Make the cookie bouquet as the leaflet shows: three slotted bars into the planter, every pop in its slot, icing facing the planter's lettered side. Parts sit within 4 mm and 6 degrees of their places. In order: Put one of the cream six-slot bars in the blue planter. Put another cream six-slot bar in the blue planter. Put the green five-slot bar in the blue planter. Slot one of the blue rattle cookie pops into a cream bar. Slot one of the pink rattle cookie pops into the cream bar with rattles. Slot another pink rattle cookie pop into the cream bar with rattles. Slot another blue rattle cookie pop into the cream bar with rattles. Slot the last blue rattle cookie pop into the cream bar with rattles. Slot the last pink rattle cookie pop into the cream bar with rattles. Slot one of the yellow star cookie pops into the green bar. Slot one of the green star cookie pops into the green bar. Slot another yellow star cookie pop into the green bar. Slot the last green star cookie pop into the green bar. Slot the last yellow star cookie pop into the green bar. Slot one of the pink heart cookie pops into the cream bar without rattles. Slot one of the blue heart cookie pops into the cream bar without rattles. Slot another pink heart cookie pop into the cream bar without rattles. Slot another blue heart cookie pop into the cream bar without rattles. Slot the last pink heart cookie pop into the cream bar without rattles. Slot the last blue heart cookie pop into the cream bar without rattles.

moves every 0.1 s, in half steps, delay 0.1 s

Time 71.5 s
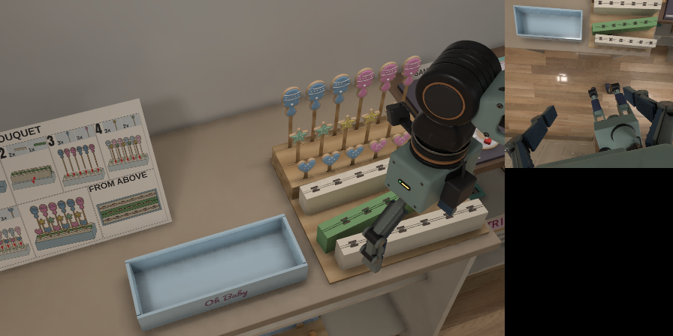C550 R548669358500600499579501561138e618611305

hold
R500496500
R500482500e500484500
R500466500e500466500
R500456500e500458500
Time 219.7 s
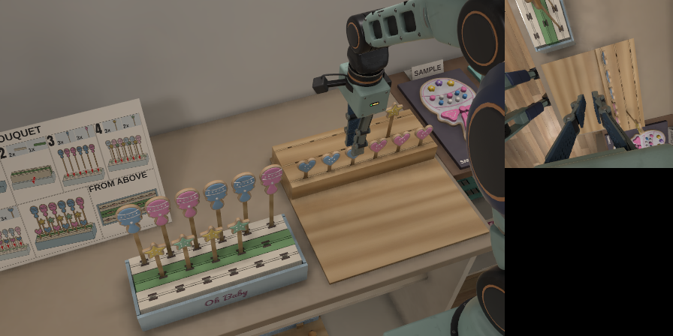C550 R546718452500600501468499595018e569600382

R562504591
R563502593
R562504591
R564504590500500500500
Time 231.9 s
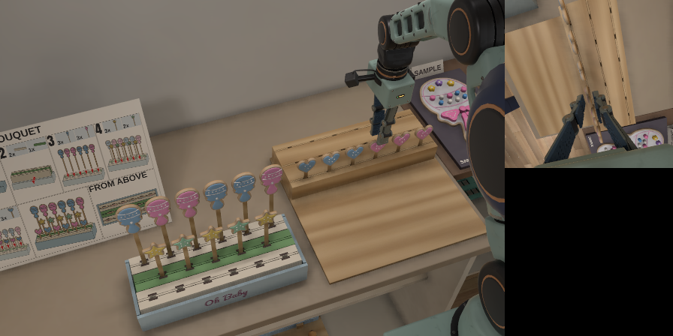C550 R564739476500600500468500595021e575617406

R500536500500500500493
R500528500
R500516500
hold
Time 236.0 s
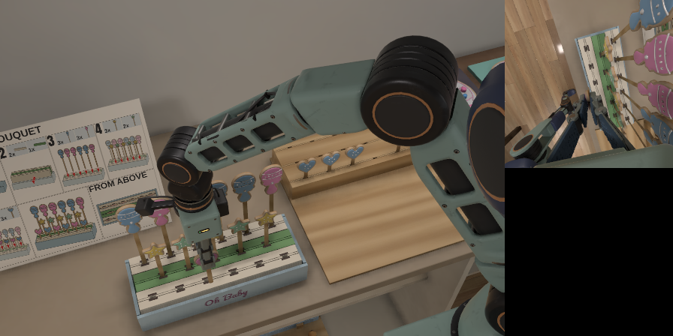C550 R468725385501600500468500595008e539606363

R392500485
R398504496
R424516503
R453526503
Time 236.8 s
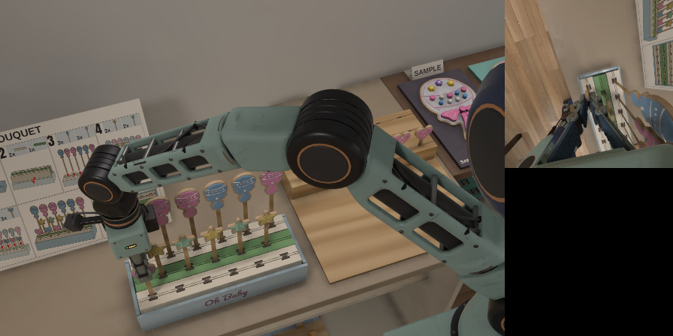C550 R441730383501600500468500595008e519625364

R498500501
hold
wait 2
R500502497
R502504496
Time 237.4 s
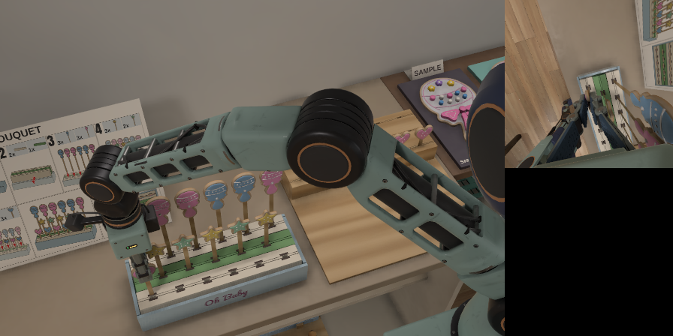C550 R441731383500600500468500595008e519625364

R503508497
R502510499
R500510500
R500510500
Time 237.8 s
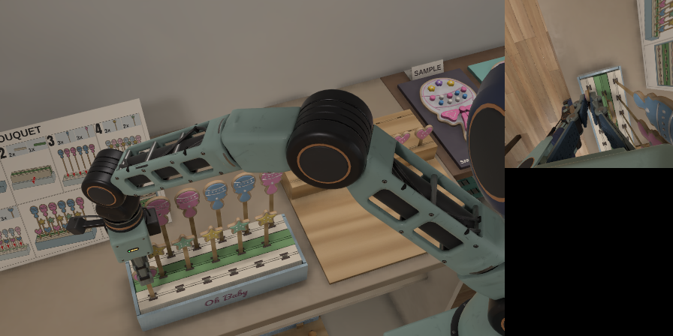C550 R441732382500600500468500595008e519625364

R500510500
R500512500
R500512500
R500510500
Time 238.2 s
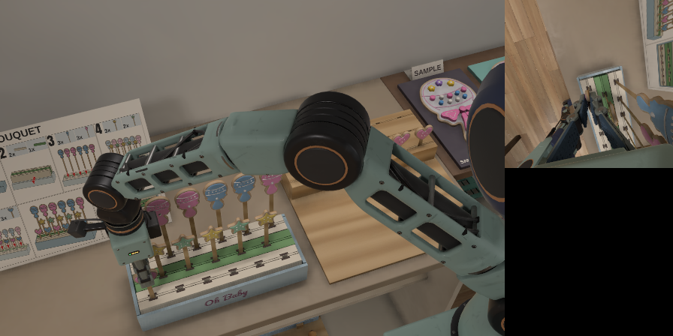C550 R441735382500600500468500595008e518626364

R500510500
R500510500
R500510500
R500510500
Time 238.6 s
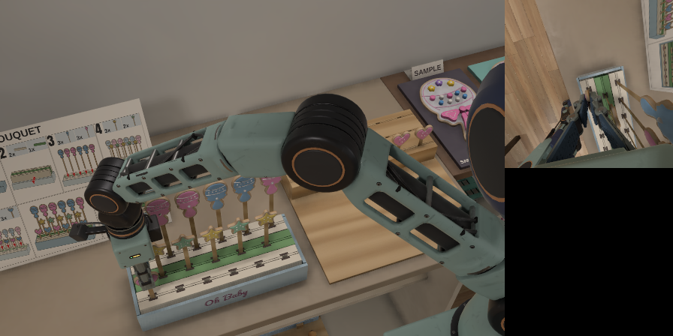C550 R441737382500600500468500595008e517627364

R500510500
R500510500
R500510500
R500510500
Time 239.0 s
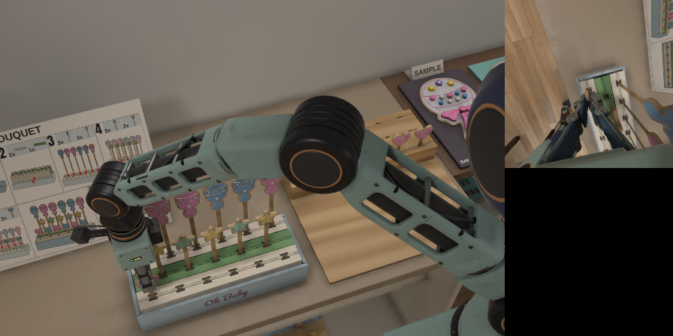C550 R441739382500600500468500595008e517628364

hold
hold
hold
R500500500500500500507
hold
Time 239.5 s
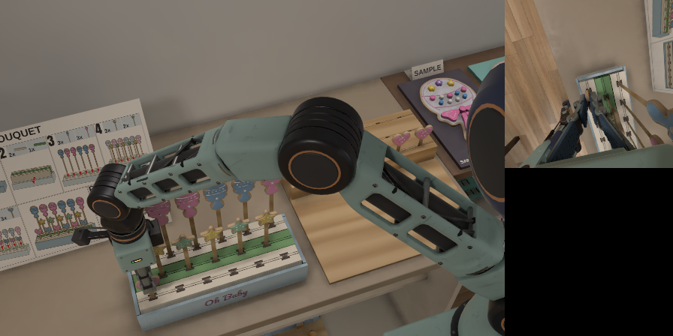C550 R441740382500600500468500595008e516628365

hold
hold
hold
hold
R500490500
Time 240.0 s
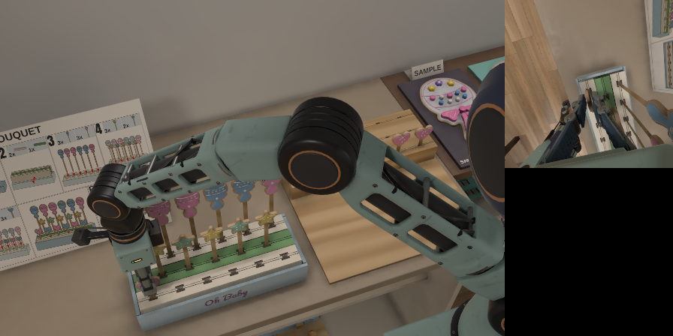C550 R441740382500600500468500595015e516628365

R500480500
R500466500
R503456500
R517452496
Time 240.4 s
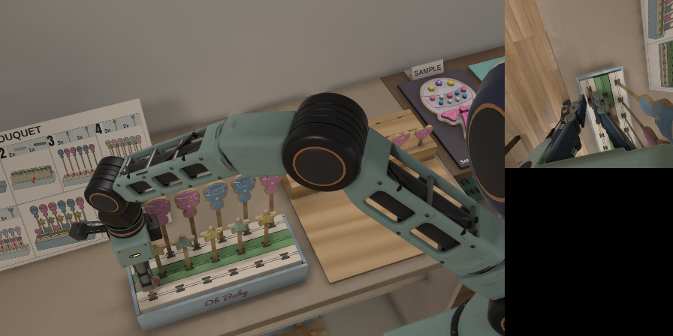C550 R441735382500600500468500595015e518626364

R541456493
R571472496
R595488502
R605498514
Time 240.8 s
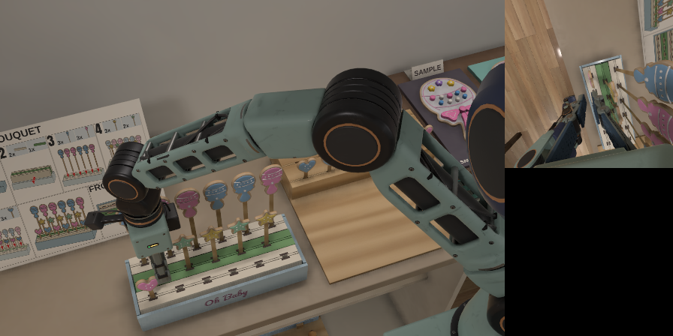C550 R453727381500600500468499595015e526616363

R607502523
R604504529e557458500
R605506533e554464500
R603506534
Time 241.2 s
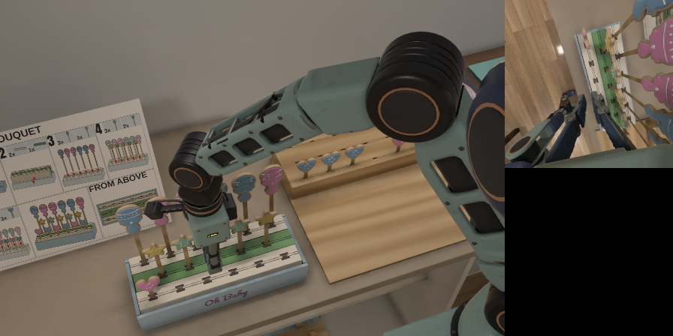C550 R476728387499600500468499595015e540604363

R600504534
R602504533
R602504533
R599506538
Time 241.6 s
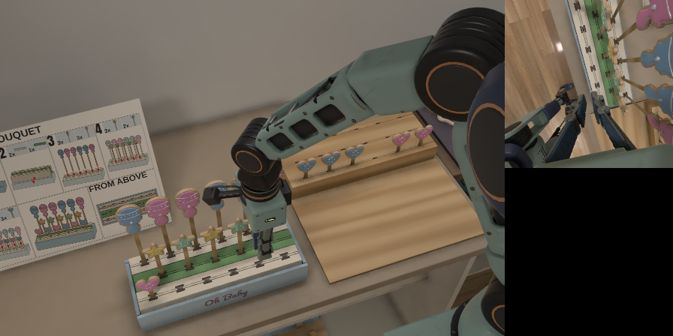C550 R496729394499600500468499595015e553598364

R593506547
R582506565
R562506578499500498503
R541506593
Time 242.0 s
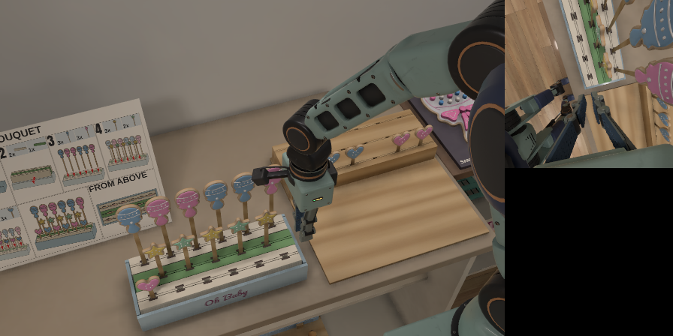C550 R518730407499600500468500595015e562595366

R520506603500500497503
R507506606
R501506608
R499504609e483536555
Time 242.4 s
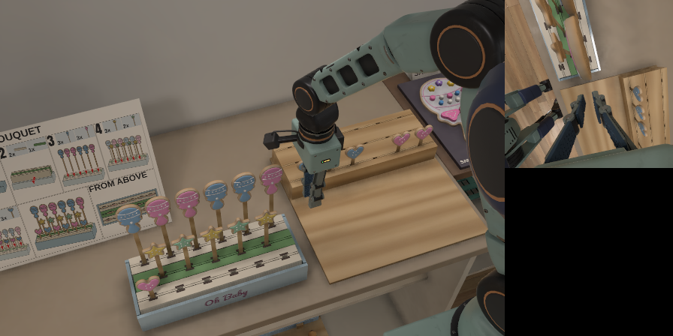C550 R522731430500600499468501595019e561600378

R500506607503500500503e485540554
R500506607e487544557
R500508601
R499518574
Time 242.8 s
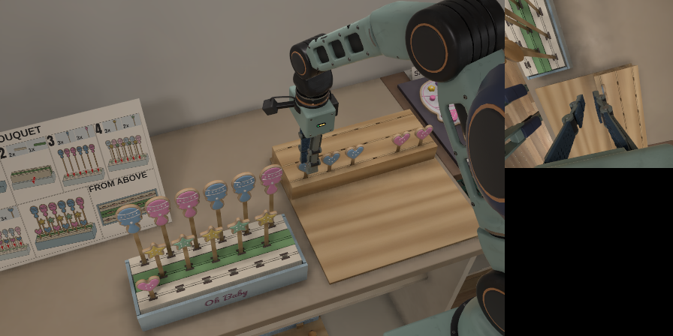C550 R522733453500600500468501595022e558609391

R499528543
R498524517
R499516506
R500508500
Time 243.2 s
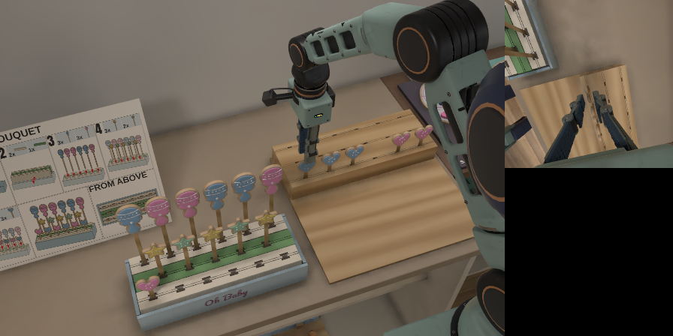C550 R521737462500600500468500595022e557617399

R499504498
R499502498
hold
hold
hold
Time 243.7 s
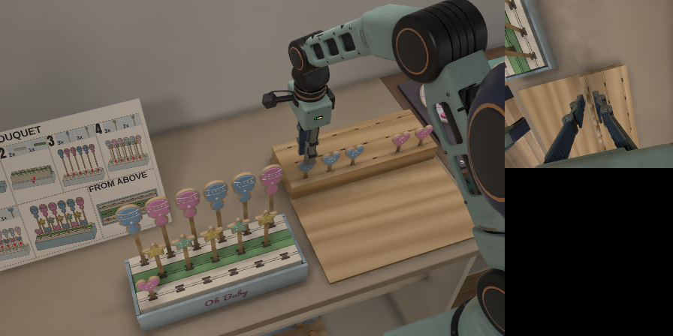C550 R521738462500600500468500595022e556617399

R502512499
R502524496500500500495
R500534497
R499536498500500500491
